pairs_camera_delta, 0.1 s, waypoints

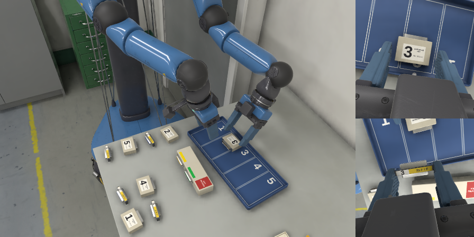R 87 27 893, 24 58 78, 47 63 -61, 54. L 183 51 958, -48 79 39, -52 -61 60, 66. Camera 769, -1 -69 -72

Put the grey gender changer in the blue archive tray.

R: position x=+8 y=+14 z=+60 rotation rx=+0.2 ry=+9.3 rz=+9.7 grip=-16 | L: position x=+43 y=-61 z=-25 rotation rx=+0.1 ry=-0.3 rz=-0.4
